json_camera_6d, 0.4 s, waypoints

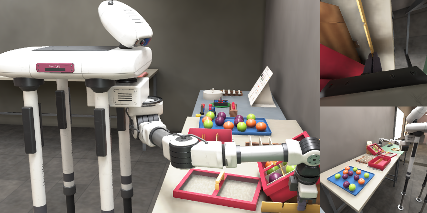R 441 312 1211, 7 83 55, -14 56 -82, 2. Base. Camera 1481, -1 -97 -24
{"arm": {"position": [0.441, 0.312, 1.211], "rotation": [0.988, 0.022, -0.154, -0.140, 0.559, -0.818], "gripper": 0.002}, "base": [0.000, 0.000, 0.000]}

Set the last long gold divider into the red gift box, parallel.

{"arm": {"position": [0.426, 0.251, 1.181], "rotation": [0.988, 0.021, -0.154, -0.140, 0.559, -0.817], "gripper": 0.000}, "base": [0.000, 0.000, 0.000]}
